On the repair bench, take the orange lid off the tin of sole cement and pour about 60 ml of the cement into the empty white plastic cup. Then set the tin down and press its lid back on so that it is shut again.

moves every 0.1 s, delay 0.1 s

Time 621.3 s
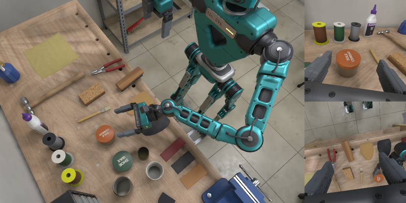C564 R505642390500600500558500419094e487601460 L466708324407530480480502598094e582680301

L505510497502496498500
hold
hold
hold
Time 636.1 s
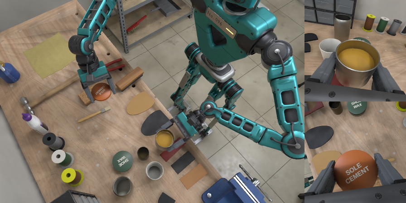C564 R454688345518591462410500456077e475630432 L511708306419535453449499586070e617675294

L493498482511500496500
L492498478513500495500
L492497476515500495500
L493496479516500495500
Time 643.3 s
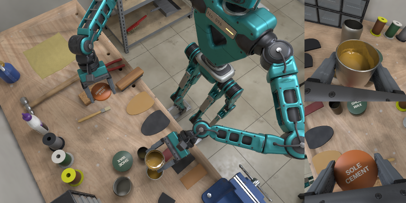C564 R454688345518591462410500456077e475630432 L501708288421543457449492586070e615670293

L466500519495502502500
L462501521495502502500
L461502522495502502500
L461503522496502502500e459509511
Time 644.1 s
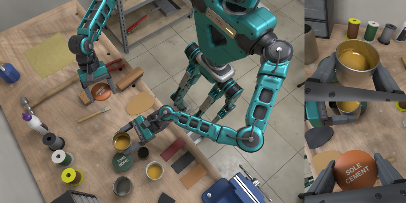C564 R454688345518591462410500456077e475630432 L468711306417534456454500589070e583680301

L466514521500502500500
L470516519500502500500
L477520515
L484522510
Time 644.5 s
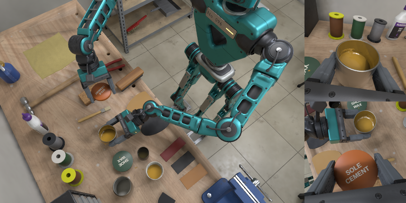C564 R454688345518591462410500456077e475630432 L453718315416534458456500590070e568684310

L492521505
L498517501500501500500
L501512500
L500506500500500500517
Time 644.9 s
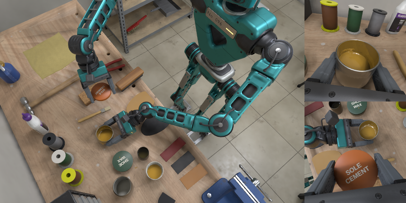C564 R454688345518591462410500456077e475630432 L450726316415534459457500590070e564688316

hold
hold
hold
hold
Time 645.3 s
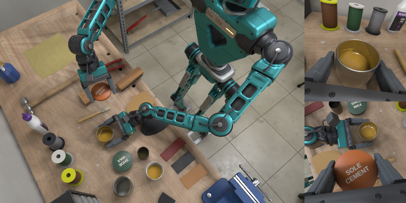C564 R454688345518591462410500456077e475630432 L450727316415534459457500590087e564689317

hold
hold
hold
L502496500
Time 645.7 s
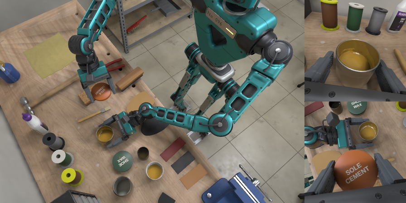C564 R454688345518591462410500456077e475630432 L450727316415534459456500590087e564689317

L504491501
L506483503
L508476504
L513471507
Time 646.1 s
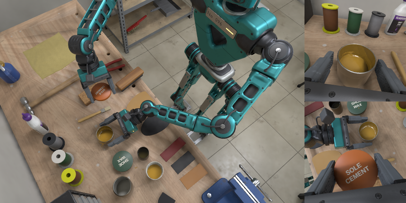C564 R454688345518591462410500456077e475630432 L452722317415534459456500590087e565687315

L518469510
L523469515
L528472519
L533474522
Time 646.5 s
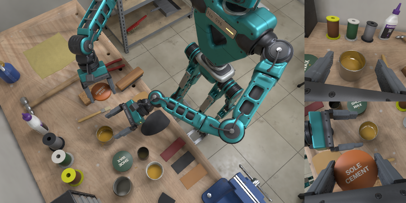C564 R454688345518591462410500456077e475630432 L463707324415534459457500590087e572682307

L537476525e512493489
L537478526
L534478526
L523479526
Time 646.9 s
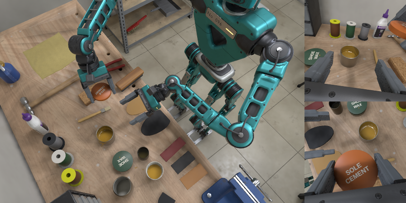C564 R454688345518591462410500456077e475630432 L477698334415534459457500590087e575680304

L510481527
L492484529
L478486530
L472489527
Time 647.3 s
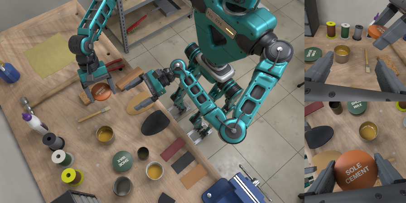C564 R454688345518591462410500456077e475630432 L479690346415534459457500590087e569679307

L473491523
L479494517
L487496510
L494498504
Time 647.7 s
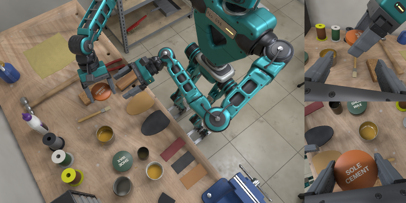C564 R454688345518591462410500456077e475630432 L468686355416534459456500590087e557677317

hold
L500500500
hold
L499500500
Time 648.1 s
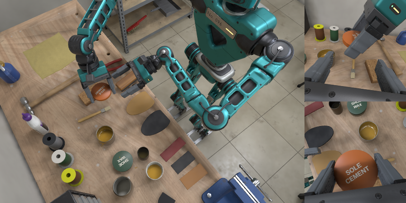C564 R454688345518591462410500456077e475630432 L467686356415534459456500590087e555677318

L496499498
L491498496
L485498493
L481497490
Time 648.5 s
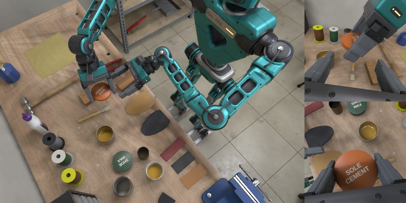C564 R454688345518591462410500456077e475630432 L464686354416534459456500590087e555677318

L478497489
L477497489
L480499490
L485500492
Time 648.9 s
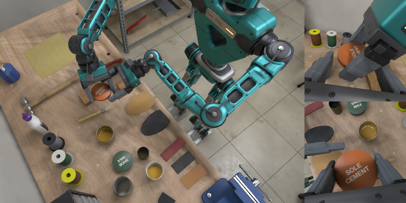C564 R454688345518591462410500456077e475630432 L455684349416534459456500590087e553674320

L490500495
L495499498500500500460
L497499499500500500460
L498500499500500500460
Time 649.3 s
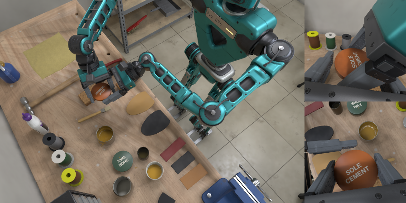C564 R454688345518591462410500456077e475630432 L451684348416534459456500590087e551673321

hold
hold
hold
L500500500500501500460
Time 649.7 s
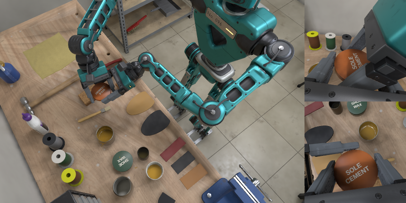C564 R454688345518591462410500456077e475630432 L450684347416534459456500590077e551673321

L500500500500501500490
L500500500500500501490
L500500501500500500490
hold
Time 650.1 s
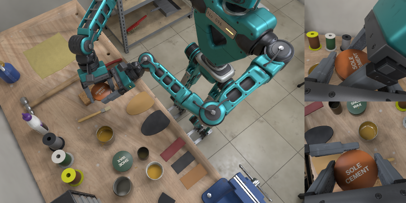C564 R454688345518591462410500457077e475630432 L450684347415534459456500590076e551673321

hold
R500500500500500500510
R500500500500500500508
L500500500
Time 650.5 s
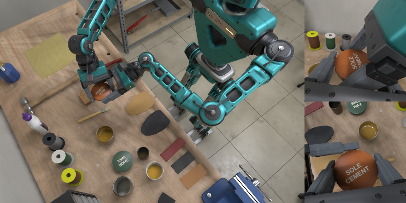C564 R454688345518591462410500457081e475630432 L450685347415534459457500590076e551673321

hold
hold
R499497501 L500502500
R498492504 L500504500
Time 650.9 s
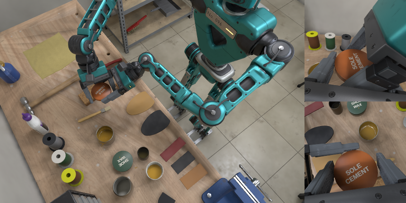C564 R454688345518591462410500457085e475630432 L450685347415534459457500590076e551673321

R497485507 L500508500
R495480511 L500512499
R492477516 L501516495
R490477520 L502518489
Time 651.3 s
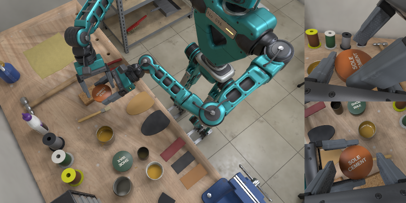C564 R452681349518591462410500457085e475627435 L450689347415534459457500590076e552675321

R489478523 L502519480
R489481525 L503520472
R489483523 L504521465
R490486520 L504521461
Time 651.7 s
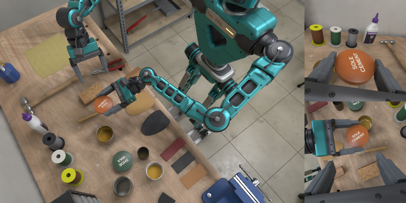C564 R447672360518591462410500457085e474623443 L452697337415534459457500590076e557678317

R493490514 L503521462
R496494509 L501520465
R498497504 L498518472
L496515480
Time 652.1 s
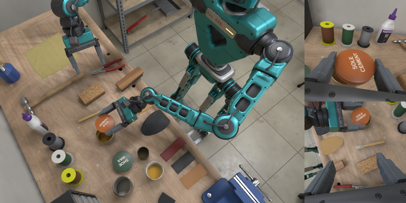C564 R444668365518591462410500457085e474622448 L452706321415534459457500590076e564681312

L495510489
L496505495
L498502499
hold
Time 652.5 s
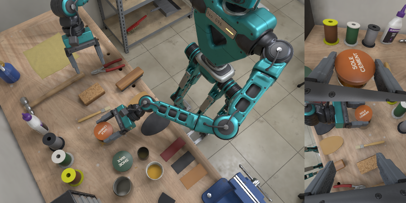C564 R444668365518591462410500457085e474622448 L450710316415535459457500590076e565682312

hold
L499503499502500497500
L498507499504500493500
L497510499505500489500
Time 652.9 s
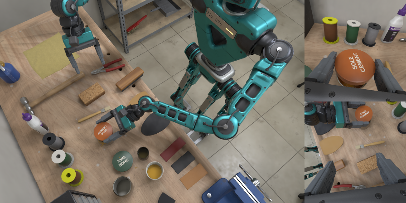C564 R444668365518591462410500457085e474622448 L450711316417538460457500590076e564682312

L497513499506500488500
L499512499504500491500
L501510500502500495500
L502506501500500499500
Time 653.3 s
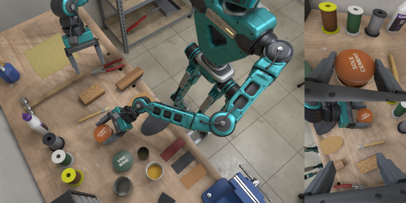C564 R444668365518591462410500457085e474622448 L449717316423552463457500590076e561678313

L503503501499500502500
L503503501497500506500
L502503500496500509500
L501503501495500511500
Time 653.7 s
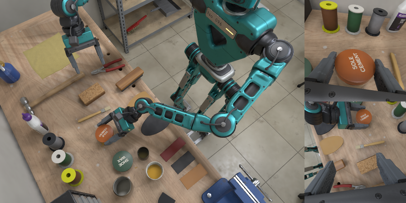C564 R444668365518591462410500457085e474622448 L450718316421547462457500590076e562680313

L500504501495500510500
L500509500497500507500
L500513500
L501517501500500500500
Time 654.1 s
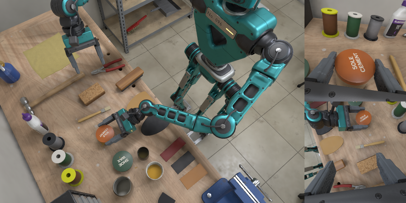C564 R445667365518591462410500457085e474622448 L450720316415533459457500590076e565687314

L501522501
L501522501
L501517501
L501508501
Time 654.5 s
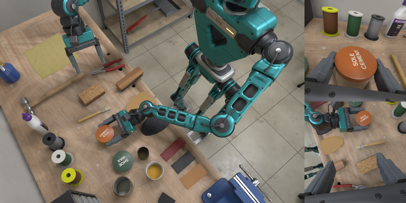C564 R445668365518591462410500457085e474622448 L450722316415531458456500590076e565689316

L501500501
L501489501
L500479500
L500478500
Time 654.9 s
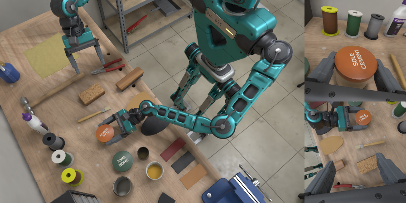C564 R444668365519591462410500457085e474622448 L451719317415534459457500590075e565687315

L500485500
L500493499
hold
L500499500
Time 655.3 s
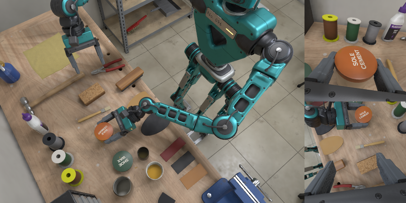C564 R444668365518591462410500457085e474622448 L451714317415535459457500590075e565684313

hold
hold
L500504500
L500510500
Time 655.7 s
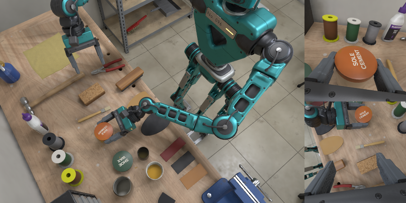C564 R444668365518591462410500457085e474622448 L451714316415534459457500590075e565684313

L500514501
L500515500
L500514500
L500512500500500500513
